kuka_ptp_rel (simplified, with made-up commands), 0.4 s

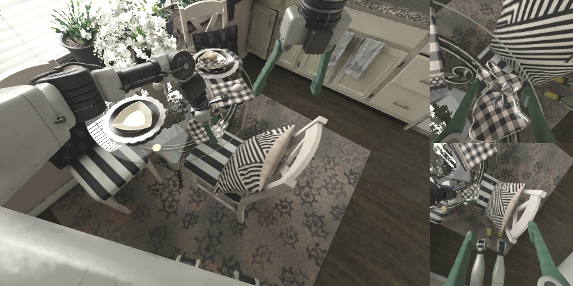R joints 155 6 -111 87 -75 32 154, 588 -64 369, 0 0 -100, 26 -97 0, 124. L joints 98 20 -76 61 -68 -12 45, 672 138 21, 7 -28 -96, -97 -23 0, 101. Torso joints 339. Camera 215 17 674, 51 13 -85, 25 -97 0

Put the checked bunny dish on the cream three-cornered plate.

L: GRIP(56.8)
